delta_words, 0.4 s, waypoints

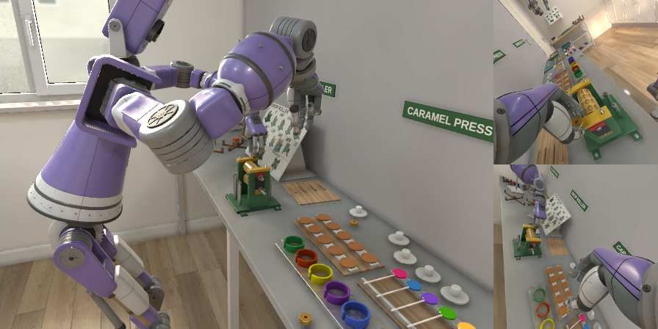R 126 198 789, 1 100 0, 49 0 87, 37, tips 15 21 124, 23 73 125, 6 73 125, -10 40 66. L 31 415 1247, 0 100 0, -41 0 91, 19, tips 16 -30 124, 24 -64 125, 6 -64 125, -10 -42 56. Base. Camera 592, 0 35 94, 100 -1 0

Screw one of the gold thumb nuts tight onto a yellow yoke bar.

R right 0 open 1t500500500i500499500m500501500r500500500 L near 1 cw 52 close 15t501484495i499508498m500507497r500500501 B500500500
